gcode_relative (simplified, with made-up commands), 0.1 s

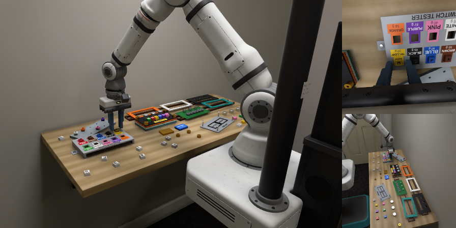R 559 200 45, 3 0 -100, 1 100 0, 28. Camera -328 664 498, 71 -59 -37, -63 -78 3

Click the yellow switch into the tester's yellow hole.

G91 G1 X-0.4 Y-6.5 Z-0.4
